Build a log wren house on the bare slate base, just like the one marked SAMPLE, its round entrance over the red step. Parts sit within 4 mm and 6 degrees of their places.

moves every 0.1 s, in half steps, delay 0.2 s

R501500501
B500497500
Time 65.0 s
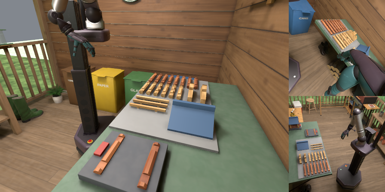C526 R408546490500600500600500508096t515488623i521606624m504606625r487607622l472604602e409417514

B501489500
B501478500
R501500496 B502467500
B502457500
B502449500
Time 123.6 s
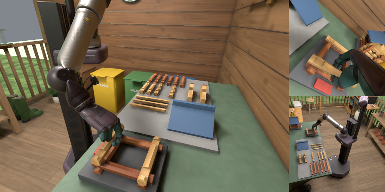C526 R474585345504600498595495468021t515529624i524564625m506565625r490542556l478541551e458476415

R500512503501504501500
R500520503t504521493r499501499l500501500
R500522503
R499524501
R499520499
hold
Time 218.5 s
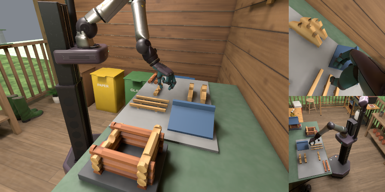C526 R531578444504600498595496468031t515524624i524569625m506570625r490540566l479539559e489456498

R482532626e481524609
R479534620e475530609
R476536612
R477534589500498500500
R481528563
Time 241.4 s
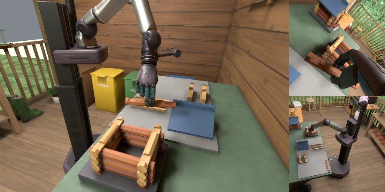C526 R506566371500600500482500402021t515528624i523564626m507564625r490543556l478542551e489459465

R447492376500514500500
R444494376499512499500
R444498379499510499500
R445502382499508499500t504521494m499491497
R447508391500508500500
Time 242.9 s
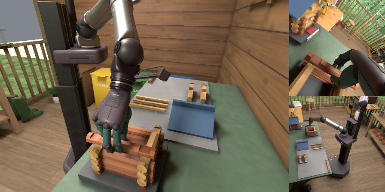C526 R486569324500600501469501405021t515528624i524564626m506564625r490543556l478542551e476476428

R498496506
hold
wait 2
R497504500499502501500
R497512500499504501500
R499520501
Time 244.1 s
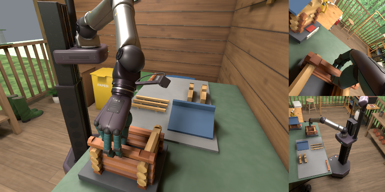C526 R486574325499600500467500406021t515528624i524564626m506564625r490543556l478542551e478479428

hold
hold
Rt501511497i499495498m500495498
Rt500500501i500499500m500499500
Rt500498500i500502500m500502500
Rt500496500i500504500m500504500
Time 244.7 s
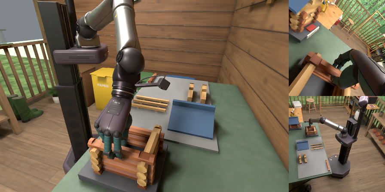C526 R486574325499600500467500406022t515527624i524564625m506564625r490543556l478542551e478480428

Ri500504500m500504500
hold
Ri500503500m500502500r500498504l500499504
Ri500502500l500499503
R497486500r500498507l501498506
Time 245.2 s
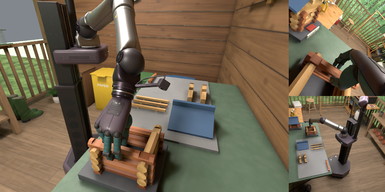C526 R486575325499600500467500406031t515524624i524569626m506569625r490542558l478541553e478480428

R497466500r500500504l500499503
R498446514500496500500r500500504l500500503
R504434538500490500500r500500502l500500502
R510442570500480500500r500500502
R516464602500472500500r500500502
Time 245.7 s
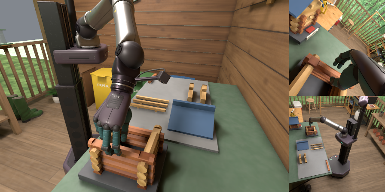C526 R486566328499600500471500404032t515523624i524570626m506570625r490541564l478540558e478473431

R518488625500464500500l501500501
R520502635500460500500r500499501
R520506638500458500500
R520508638501458499500
R520510638503458500500
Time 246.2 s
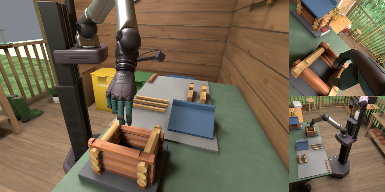C526 R490564352499600499495499400032t515523624i524570626m506570625r490540566l479540559e477455447

R520510638503458500500
R520512638501456499500
R520512638501456499500
R520512638500458500500
R521512636500458500500
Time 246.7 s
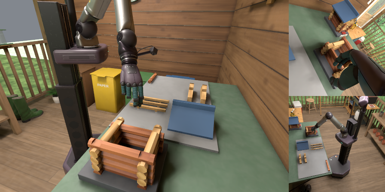C526 R496567386500600500531500405032t515523624i524570626m506570625r490540566l479540559e471443458

R520514638500460500500
R518514636503460500500
R520514635503462500500e502488555
R520514635503462500500
R520516635501464499500
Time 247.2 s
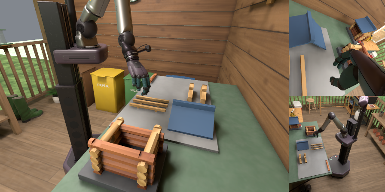C526 R500569413500600500556500417032t515523624i524570626m506570625r490540566l479540559e471439470

R520516635501466499500
R520516635500468500500
R520516635500470500500
R520516635500470500500
R520516635501472499500
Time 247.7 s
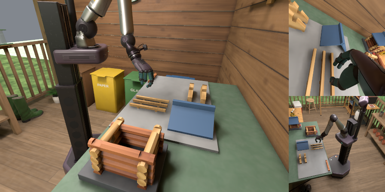C526 R506573446500600499577500436032t515523624i524570626m506570625r490540566l479540559e473439487

R520518635503474500500
R518518634501476501500
R520518635500478500500
R520518635500480500500
R520518635500482500500
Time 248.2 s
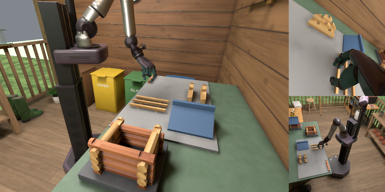C526 R510577473500600500587500451032t515523624i524570626m506570625r490540566l479540559e473442507

R521518633501484499500
R521518633501486499500
R519518632501488499500
R519520632501490501500e437542613
R519522632500490500500
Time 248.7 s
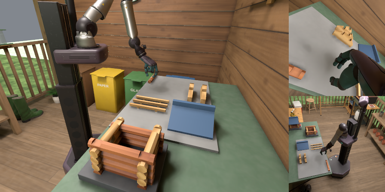C526 R515581503500600500592499461032t515523624i524570626m506570625r490540566l479540559e465447530

R519522632500492500500
R519522629500492500500
R517522614
R512520589501496499500
R508516558
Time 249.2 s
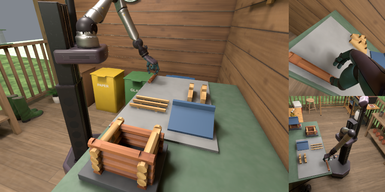C526 R520587534500600499594500467032t515523624i524570626m506570625r490540566l479540559e448461555

R503508527501498499500
hold
hold
hold
hold
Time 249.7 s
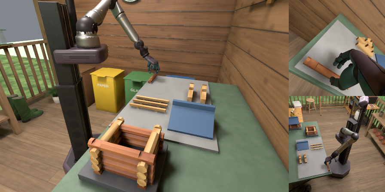C526 R521589539500600500595500468032t515523624i524570626m506570625r490540566l479540559e443467561

hold
R497500495
R498500493
hold
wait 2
R499510499
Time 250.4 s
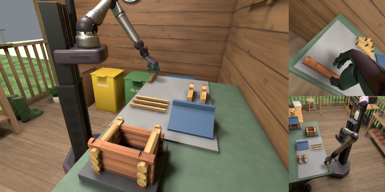C526 R521589539500600500595500468032t515523624i524570626m506570625r490540566l479540559e443467560

R499522499
R500536497
R500540497
R497538497
R497528497
R497516497
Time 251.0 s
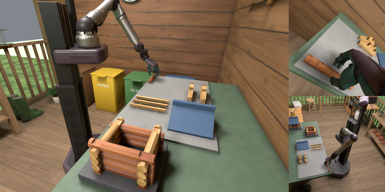C526 R521595538500600500595500468032t515523624i524570626m506570625r490540566l479540559e448471561

hold
hold
hold
Rt500505500i499494500m500495500
hold
Rt500505500i500494500m500495500
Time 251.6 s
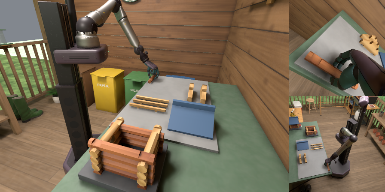C526 R521598538500600500595500468032t515523624i524570626m506570625r490540566l479540559e449473561

Rt500499500i500499500m500495500
Rt501507499i500496499m500497499r500500499
Rt501516495i499492497m500494497r500500497l500500498
R498498496t502523493i498489497m500492496
R496488480500504500500r500500497l501500497
R493478459500508500500i498488496m499490496r500500497
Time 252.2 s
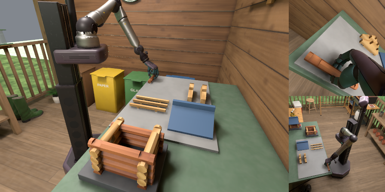C526 R521598538500600500595500468021t515528624i524564625m506565625r490540564l479540558e449473561

R490468427500514500500i499488496r500500497l501501498
R484464400500518500500r500500497l500500498
R483462381500522500500
R481464371500526500500t502521493r500501497l500500498
R479466367500528500500
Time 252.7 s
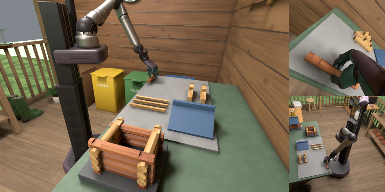C526 R519593525500600500592500460021t515528624i524564625m506564625r490540560l479540555e456464553

R479468367500530500500
R479468367500532500500r499501498l500501498
R480470365500534500500
R479470364500534500500
R479472364500534500500r500502499l500501499
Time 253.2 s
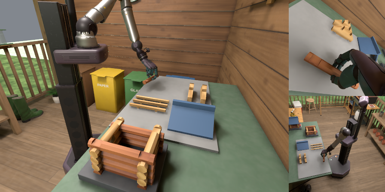C526 R515586496500600500580500440021t515528624i524564625m506564625r490541557l479541552e467454537

R479472364500536500500
R480472365500536500500
R479474364500536500500
R479474364500536500500
R479474364500538500500
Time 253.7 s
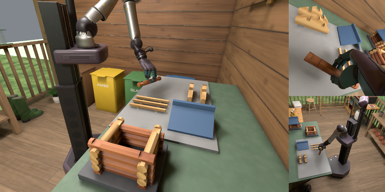C526 R511580467500600500561500421021t515528624i524564625m506564625r490543556l478542551e475448518

R480474365499538501500
R479476367499538501500
R479478367500538500500
R479478364500536500500
R479478364499536499500
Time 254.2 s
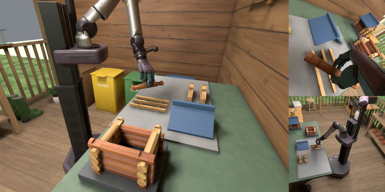C526 R507574437500600500537500407021t515528624i524564625m506564625r490543556l478542551e481448504

R479478364499536499500
R478478365500536500500
R479480364499536501500
R479480364499534501500
R480482365499534499500
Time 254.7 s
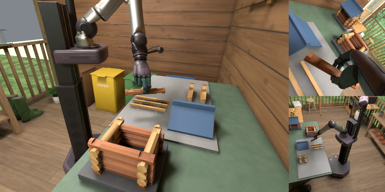C526 R502569404500600501507501400021t515528624i524564625m506564625r490543556l478542551e488453490

R478484365499532499500
R478486365499532499500
R479488367500530500500
R481492368500528500500
R480498375499524501500
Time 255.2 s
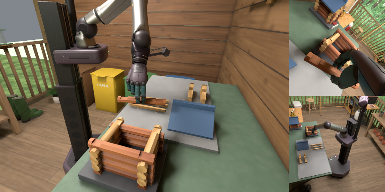C526 R498566374500600500482500402021t515528624i524564625m506564625r490543556l478542551e495465474

R483508399497518500500
R487516430499514499500
R492514464
hold
hold
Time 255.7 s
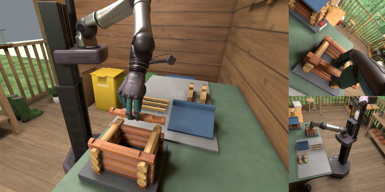C526 R495568354500600500469500405021t515528624i524564625m506564625r490543556l478542551e497477459

hold
Rt503521493
hold
hold
R499496504
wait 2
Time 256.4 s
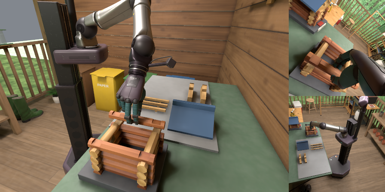C526 R495569353500600500468500405021t515528624i524564625m506564625r490543556l478542551e497477459

R497498503
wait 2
R497506503500502500500
R497512500
R497520500499502499500
R497522500499502499500
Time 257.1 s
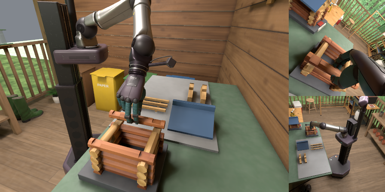C526 R495569353500600500467500405021t515528624i524564625m506564625r490543556l478542551e497478459

R497522503
R497520503
hold
hold
hold
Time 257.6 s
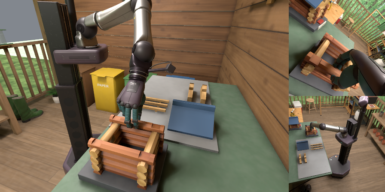C526 R495574353501600500467500406021t515528624i524564625m506564625r490543556l478542551e498481459

R497500500t502516495i498492497m500493497
Rt501506499i499497499m500498499
Rt500499500i500501500m500501500
Rt500497500i501503500m500503500
Rt500495500i501505500m500505500
Rt500495500i500507500m500506500r500498504l500498504
R499498501t500497500i500505500m500504500r500499504l500499503
Rr500498507l501498506
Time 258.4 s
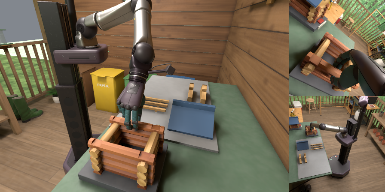C526 R495575353501600500466500406030t515524624i524568625m506568625r490543556l478542551e498481458

R499494501l501500503
R499478501r500500504l500500503
R502456504500498500500r500500502l500500502
R522438517500492500500r500500502
R550434534500484500500
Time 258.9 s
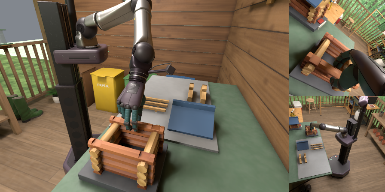C526 R495573353501600500467500406035t515522624i524572625m506571625r490541564l478540557e497479459

R580448555500474500500r500500502l500500501
R598468568500468500500
R604484579500462500500
R604492584500460500500l501499501e502480558
R602496587500458500500
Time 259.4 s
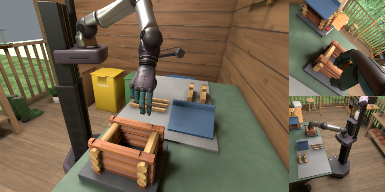C526 R512562364501600500485500401035t515522624i524572625m506571625r490541566l478540559e497471470

R598500592500458500500
R595502595500456500500
R592504598500456500500
R590506601500454500500
R584506604500454500500
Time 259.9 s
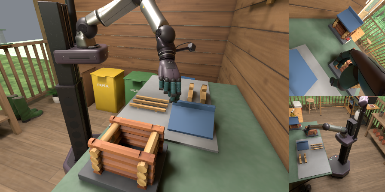C526 R535562384500600500518500402035t515522624i524572625m506571625r490541566l479539560e496466481

R580508608501454499500
R576508610501454499500
R575510612500454500500
R571510613500454500500
R568512616500454500500
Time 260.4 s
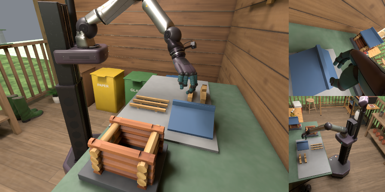C526 R553564408500600500551500414035t515522624i524572625m506571625r490541566l479539560e493460487

R563512619501454499500
R558514621501454499500
R553514621501454499500
R547518625500456500500
R544518625500456500500
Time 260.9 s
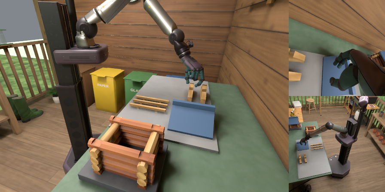C526 R567567435500600500578500437035t515522624i524572625m506571625r490541566l479539560e491457489

R539522625500458500500
R533524617501462499500
R521524596501472499500
R514522569501480499500
R505514539
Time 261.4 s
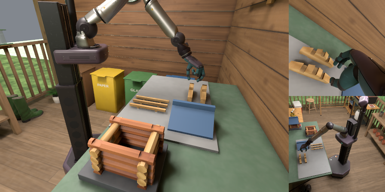C526 R576572459500600499592500462035t515522624i524572625m506571625r490541566l479539560e491458491

R502506515
hold
hold
hold
hold
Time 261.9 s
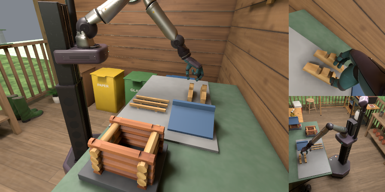C526 R577575466500600500595500468035t515522624i524572625m506571625r490541566l479539560e492459491

hold
R497498497500498500500
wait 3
R499500499
hold
hold
R499514499
R499530499
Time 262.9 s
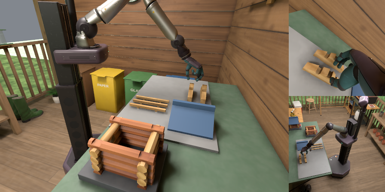C526 R577575466500600500595500468035t515522624i524572625m506571625r490541566l479539560e492459490

R499550499
R497558500
R497554500
R496540499
R497522497
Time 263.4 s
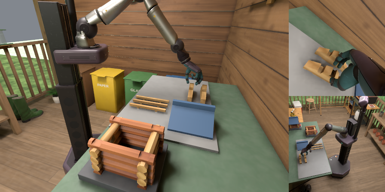C526 R577583466500600500595500469035t515522624i524572625m506571625r490541566l479539560e496465489

hold
hold
hold
Rt500505500i500495500m500496500
hold
Ri499495500m500496500
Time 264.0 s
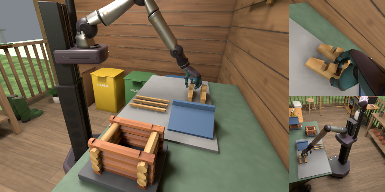C526 R577587466500600500595500468035t515522624i524572625m506571625r490541566l479539560e497467488

Rt500504500i499495500m500496500
Rt500504500i500495500m500496500
Rt500504500i500495500m500496500
Rt500501500i500499500m501500500
R497500500t501509498i499496499m500497499r500500498l500500499
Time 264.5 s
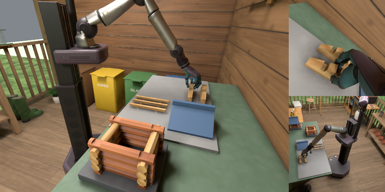C526 R577587466500600500595500468022t515527625i524564626m506565625r490541566l479539560e497467488

Rt502517495i499492497m500494497r500500497l500500497
Rt502522493i498489496m499491496l501500497
R499496499t502520493r500500497
R498480496t502521493i498488496m499490496r500500497l501501497
R498458490
R495432472r500500497l500500498
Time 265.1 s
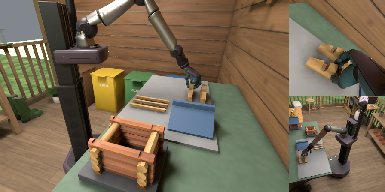C526 R577587466500600500595500468020t515529624i523564625m506564625r490540563l479539557e497466488

R494414452m500490497r500500497l500500498
R490410427500500497500
R485416409r500501497l500501498
R479426394500500497500
R475436387500500497500
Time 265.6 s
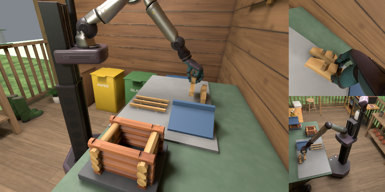C526 R576570454501600499595499468020t515529624i523564625m506564625r490541558l479540553e489456480

R470446383498500496500r499501499l500501499
R466454382498500496500
R464460380498500496500
R460464379500500494500r500501499
R456468381500500494500
